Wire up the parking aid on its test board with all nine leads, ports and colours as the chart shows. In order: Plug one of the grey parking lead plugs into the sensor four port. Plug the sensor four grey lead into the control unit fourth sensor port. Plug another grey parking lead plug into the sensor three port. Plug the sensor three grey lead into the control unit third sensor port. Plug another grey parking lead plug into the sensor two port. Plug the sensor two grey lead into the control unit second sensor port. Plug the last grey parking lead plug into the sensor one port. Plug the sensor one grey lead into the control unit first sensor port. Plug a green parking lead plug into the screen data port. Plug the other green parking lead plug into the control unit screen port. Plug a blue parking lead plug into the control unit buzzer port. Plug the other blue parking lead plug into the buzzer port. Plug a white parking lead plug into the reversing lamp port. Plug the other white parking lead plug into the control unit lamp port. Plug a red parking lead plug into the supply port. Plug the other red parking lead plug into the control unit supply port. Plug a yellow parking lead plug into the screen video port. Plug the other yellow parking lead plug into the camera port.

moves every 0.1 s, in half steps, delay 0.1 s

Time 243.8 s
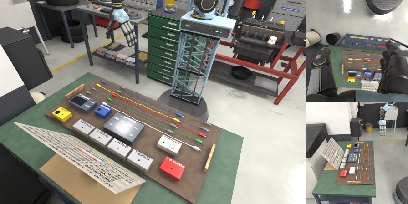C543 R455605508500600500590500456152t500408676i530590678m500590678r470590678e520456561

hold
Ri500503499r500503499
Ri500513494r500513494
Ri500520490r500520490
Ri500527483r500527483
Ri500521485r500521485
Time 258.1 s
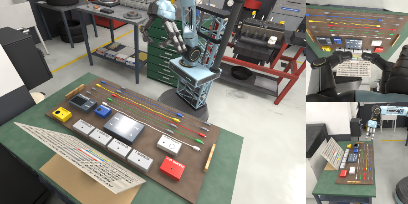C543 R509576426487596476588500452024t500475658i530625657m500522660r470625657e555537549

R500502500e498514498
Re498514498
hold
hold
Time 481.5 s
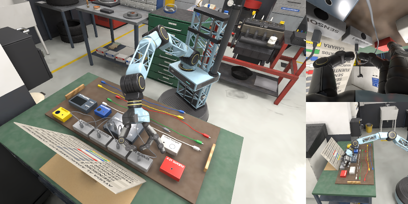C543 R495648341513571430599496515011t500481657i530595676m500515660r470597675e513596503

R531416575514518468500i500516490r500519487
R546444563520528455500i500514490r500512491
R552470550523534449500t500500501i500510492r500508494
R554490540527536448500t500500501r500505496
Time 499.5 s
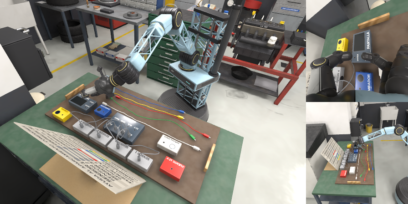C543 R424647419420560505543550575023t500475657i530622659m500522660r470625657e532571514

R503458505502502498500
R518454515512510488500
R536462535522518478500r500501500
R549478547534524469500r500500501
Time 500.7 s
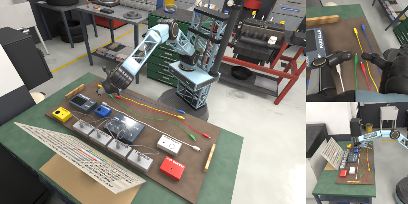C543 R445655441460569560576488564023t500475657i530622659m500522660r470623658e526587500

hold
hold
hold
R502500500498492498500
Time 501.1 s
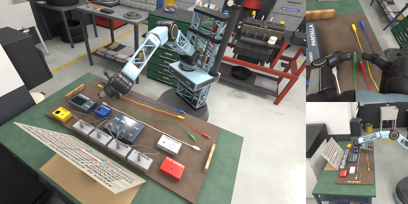C543 R446658441461569561577488563023t500475657i530622659m500522660r470623658e526587500

R502500498496482497500
R504498499496474497500e508462534
R505500497498468498500
R505502497498466498500
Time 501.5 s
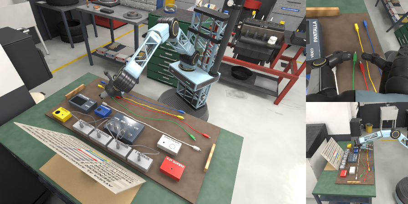C543 R446658441454570554567487573023t500475657i530622659m500522660r470623658e528580505

R507502497498466500500
R505504497500466502500
R507506495500466502500
R505518497500472502500
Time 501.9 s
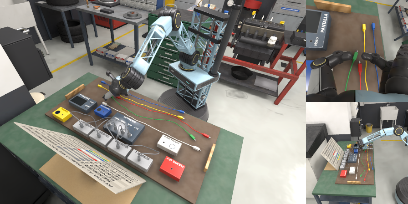C543 R447659440442570542547488587023t500475657i530622659m500522660r470623658e532572512

R502528500500480502500
R500536500
R500532500
R500522500
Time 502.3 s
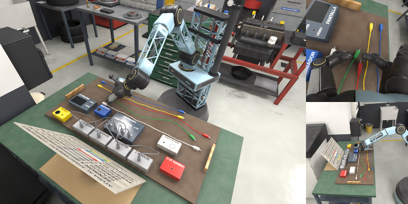C543 R447665439436569534537488592023t500475657i530622659m500522660r470623658e532571514

hold
hold
R500500498t500503500i500503497m500497500
R503500496t500505500m500495500
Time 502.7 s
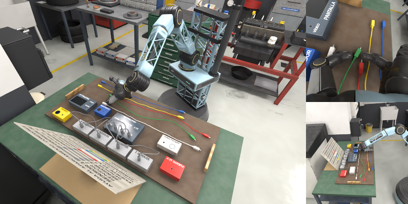C543 R447666439437569534537488592022t500476657i530622659m500521660r470623658e532572513

hold
Rt500504500i500503497m500495500
Rm500495500
Rt500503500m500495500
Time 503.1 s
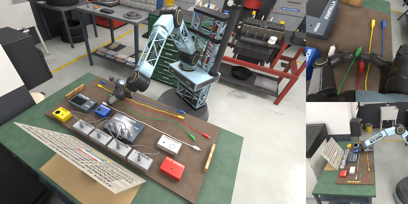C543 R448666439437569534537488592012t500481658i530621660m500515660r470623658e532572513

Rt500503500m500501500
Rt500501499m500496498r500501499
Rt500501498i500502498m500495497r500499500
Rt500501499i500501499m500494498r500498501
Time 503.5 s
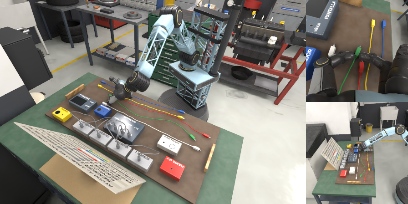C543 R448666439437569534537488592008t500482657i530620661m500513659r470623659e532572513

R498494500t500502499i500501499r500498501
R498488502t500503499i500501499m500496499r500499501
R498480502t500504499i500501499m500496499
R497472504t500504498i500501499m500495498r500501499
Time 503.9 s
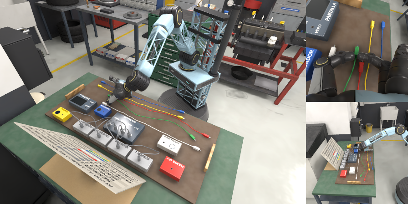C543 R447665439437569535537488592005t500482657i530618663m500511659r470617663e532571513

R498468502t500505498i500501499m500494497
R497470504t500506498m500493497
R500476502t500506497i500502499m500492496r500502499
R500482502t500507497m500491496
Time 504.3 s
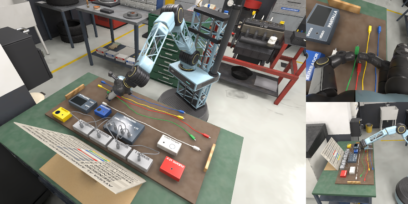C543 R447658439437569534537488592005t500483658i530615665m500511660r470616665e533569515

Rt500507496i500501499m500489495r500501499
R498496500t500508496i500499501m500489494r500499501
Rt500509495i500497502m500487493r500497502
hold
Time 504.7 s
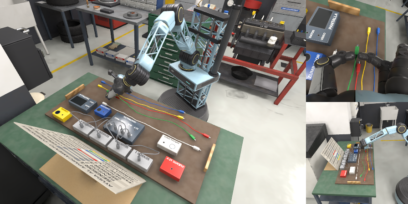C543 R447657439437569534537488592005t500483658i530616664m500511660r470617664e534569516

R500500502t500510494m500486492
R493502507i500497502m500485491r500496502
R482506511i500495503m500484491r500495503
R473512517t500511494i500495503r500494504
R468518519t500511493i500495503m500483490r500494503
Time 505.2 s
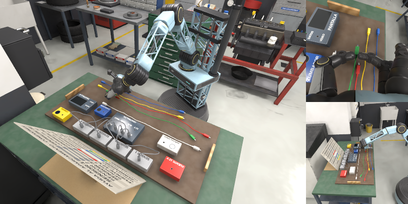C543 R444658441437569534537488592005t500483658i530610668m500511660r470610668e532569516

R471522517t500512493i500495503r500495503
R475526514t500512492i500495503m500482489r500496502
R484528509
R493524507t500513492i500497502m500480488r500498501
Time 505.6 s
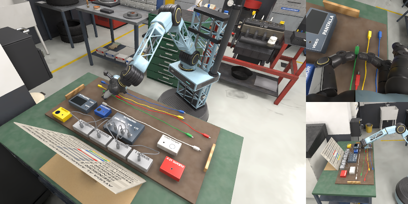C543 R439663444437569534537488592004t500484658i530604671m500511660r470604672e530571516

Rt500514491i500497501m500480487r500497502
R500510502
Ri500497501m500479486r500496503
hold
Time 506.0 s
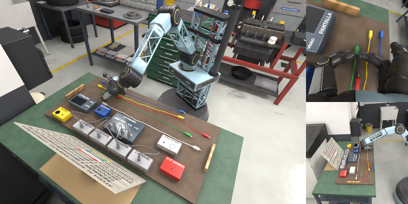C543 R438664444437569536537486592004t500484658i530601673m500511660r470604672e529572516

Rt500512493m500483490r500496502
R500506502495498503500t500504498i500501500m500494497r500499500
Rt500499500m500501500r500501499
hold
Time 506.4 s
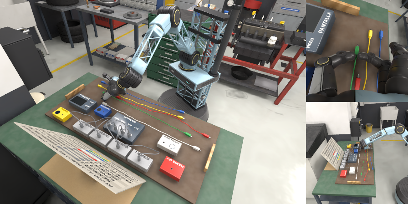C543 R438664445438569536536485592004t500483659i530601673m500511661r470603672e529572516

Rt500499500
Rt500498500m500502500
Rt500496500m500504500
Rt500493500i500508495m500508500r500507496
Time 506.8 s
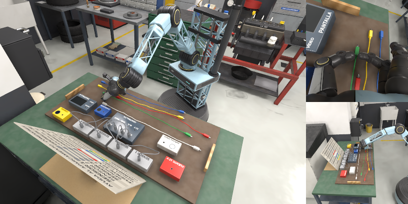C543 R438664444437569536536485592007t500483658i530601673m500512661r470604671e529572516

Rt500493500i500515490m500509500r500511493
Rt500496500i500516489r500514491
Ri500514490r500511492
R500500500r500512490
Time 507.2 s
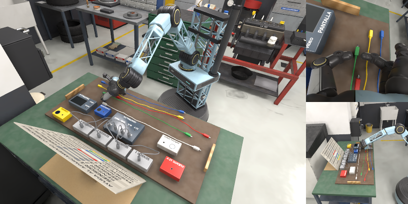C543 R438665445437569535536487592023t500476658i530616664m500522661r470617664e529571516

Ri500506495r500508493
Rr500504497
Ri500503498
Rr500499501
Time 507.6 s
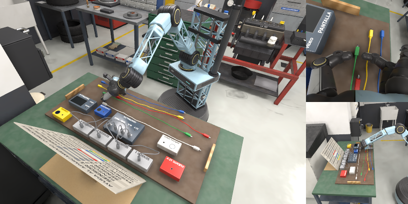C543 R438665445436569534536488592024t500475658i530624657m500522661r470626656e529571516

R500498500
R500492500t500500499
R500484500
R500486500
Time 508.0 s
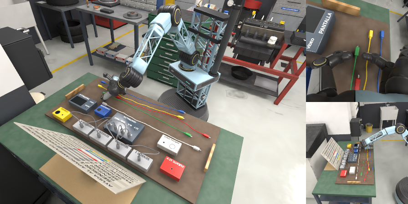C543 R438664445436569534536488592024t500476658i530625657m500522661r470625657e530571517

hold
hold
hold
hold
R498502500500510500500
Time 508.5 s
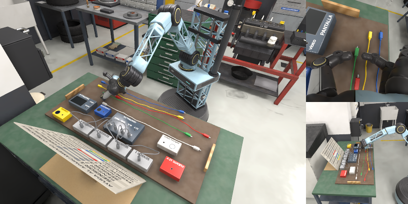C543 R438663445436569534536488592024t500476658i530625657m500522661r470625657e530570517

R496506501500518500500
R496516499500518500500
R496518501502512500500
R498514502
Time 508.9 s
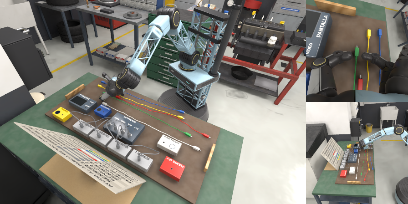C543 R438665445440569541546488588024t500475658i530625657m500522661r470625657e528575512

R500508502500502500500
hold
hold
hold
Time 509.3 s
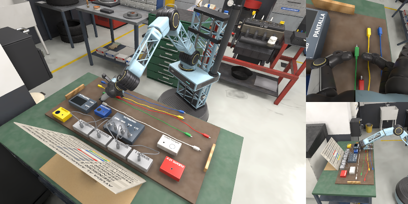C543 R438666445441569542547488587023t500476657i530625657m500522661r470625657e527575512

Rt500500501
Rt500501501m500498500
Rt500504501m500494500
R498498500t500505500
Rm500494500
Rt500504500m500494500
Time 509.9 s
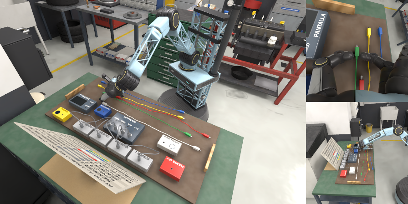C543 R437666445441569541547488587015t500479658i530625657m500517661r470625657e527575512

R500500500t500503500m500494500
Rt500504500m500494500
Rt500499499m500499499
Rt500504497i500498502m500492495r500497502
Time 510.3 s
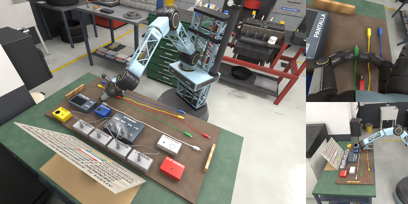C543 R437666445441569542547488587007t500482658i530625657m500512661r470625657e527575512

Rt500509494i500495505m500484489r500494505
Rt500513492i500492507m500479486r500493506
Rt500513492i500492507r500492506
Rt500515492i500492506m500477486r500492506
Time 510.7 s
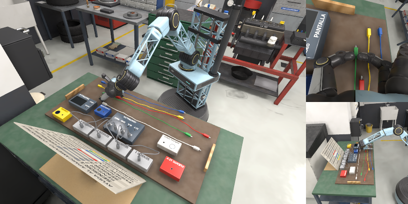C543 R437666445441569542547487587005t500482657i530618663m500511659r470620661e527575512

Rt500515491i500492506m500477485r500492506
Rt500516491i500493505m500476484r500492506
Ri500493504
Ri500497502r500492506
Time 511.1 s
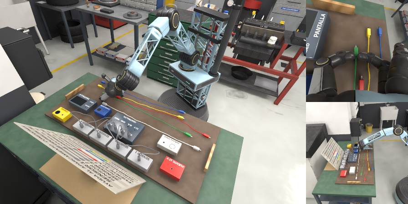C543 R438666445441569542547487587005t500483658i530607671m500511660r470617663e527576512

Ri500496502
Ri500495503
R498496500
R498488500
R498480502i500498501r500492505
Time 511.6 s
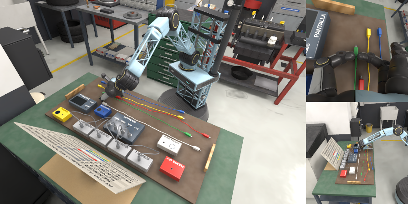C543 R437665445441569542547487587005t500483658i530602673m500511660r470613667e527575512

R498472502r500492505
R496468501t500513492i500498501m500480487r500492505e498492512
R496468501t500509495i500496502m500485492r500492505
R497476504t500507496m500488494r500492504
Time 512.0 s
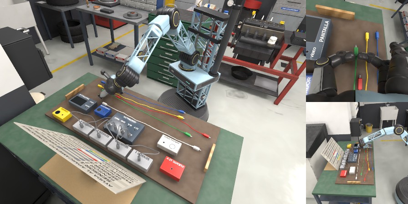C543 R437659445441569542547487587005t500483658i530600675m500511660r470603673e527574514

R500482502i500498501r500495502
Rm500488493r500497501
Rt500508496r500497501
Rm500487492r500497501
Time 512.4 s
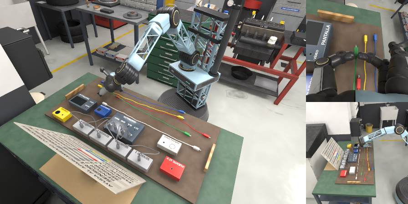C543 R437657445441569541547488587005t500483658i530598676m500511661r470597675e528573515

Rt500508495
R498496498498502500500t500510495m500485491
R495478491488504498500m500484491
R491460484476508498500
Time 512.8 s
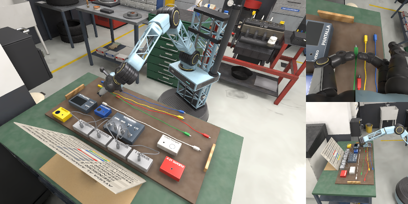C543 R436656445441570541548489587005t500483658i530598676m500511661r470595676e528573515

R486452477464512496500t500511494m500482490
R483456471453516492500t500513492m500480487
R479464470446520486500t500514491m500478485
R479470470442524486500t500516490m500476483
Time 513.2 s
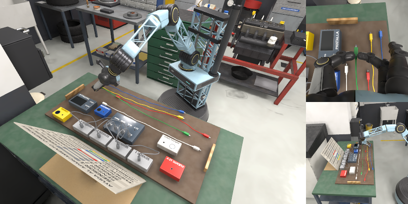C543 R433647438449583523558513580004t500483658i530598676m500510661r470595676e526570521

R478480466440524481500m500475482
R480486466441526479500
R479490470441526477500
R479496468444526474500
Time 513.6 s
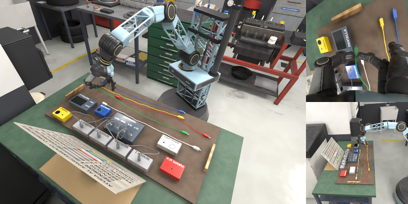C543 R429644431463593495575533558004t500483658i530598676m500510661r470595676e520569530

R479498470444526470500
R477502468445526468500
R477504468447526466500
R479504468449526465500
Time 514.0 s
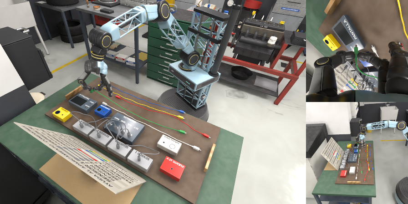C543 R426643424477592469589533532004t500483658i530598676m500510661r470595676e514571536

R478508466450526461500
R478512466452524459500
R478516466456520462500
R481520468464516465500
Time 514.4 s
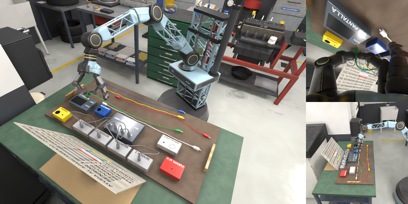C543 R422645416492582443599514507004t500483658i530598676m500510661r470595676e503578543

R483522471472512473500
R486526475479508480500
R493518484
R497508495494500497500
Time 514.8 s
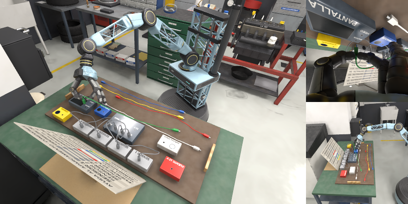C543 R419649410501571430600497497004t500483658i530598676m500510661r470595676e494587547

Rt500516491m500476484
Rt500512493i500499500m500481488r500497501
Rt500509495i500498501m500486492r500496502
Rr500498501
Rr500501500
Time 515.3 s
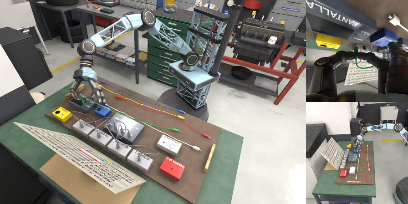C543 R418649410501570429600496498004t500483658i530596676m500511661r470592677e492588547

Ri500500499
Ri500512493r500514493
Ri500515492r500515492
Ri500515491r500515492
Ri500514490r500514491
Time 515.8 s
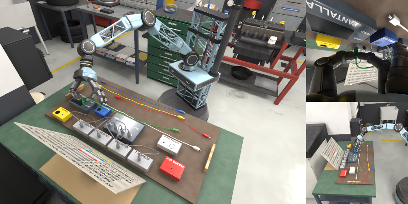C543 R418649410501570429600496498004t500483658i530610669m500511661r470607670e492588547

Ri500511491r500514490
Ri500512490r500513489
Ri500509493r500511491
hold
